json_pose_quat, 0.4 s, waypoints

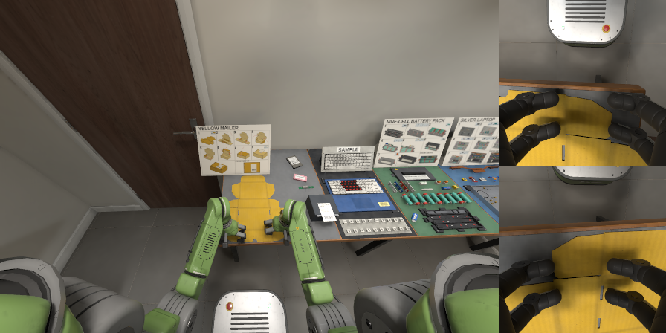R 409 -133 4, 10 13 -99, -3 99 13, 52, tips 18 -35 131, 18 32 130, -18 32 130, -18 -32 130. L 374 78 5, -9 -13 -99, -3 99 -13, 48, tips 18 32 131, 18 -32 131, -18 -32 131, -18 36 131. Base. Camera 109 -1 811, 66 -1 -75, -1 -100 0
{"right": {"position": [0.409, -0.133, 0.004], "rotation": [0.053, -0.009, 0.996, 0.064], "gripper": 0.052, "thumb": [0.018, -0.035, 0.131], "index": [0.018, 0.032, 0.130], "middle": [-0.018, 0.032, 0.130], "ring": [-0.018, -0.032, 0.130]}, "left": {"position": [0.374, 0.078, 0.005], "rotation": [0.047, 0.009, -0.997, 0.066], "gripper": 0.048, "thumb": [0.018, 0.032, 0.131], "index": [0.018, -0.032, 0.131], "middle": [-0.018, -0.032, 0.131], "ring": [-0.018, 0.036, 0.131]}, "base": [0.000, 0.000, 0.000]}

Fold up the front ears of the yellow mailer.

{"right": {"position": [0.410, -0.133, 0.012], "rotation": [0.053, -0.003, 0.996, 0.073], "gripper": 0.036, "thumb": [0.018, -0.031, 0.131]}, "left": {"position": [0.372, 0.079, 0.000], "rotation": [0.053, 0.004, -0.999, 0.004], "ring": [-0.018, 0.031, 0.132]}}
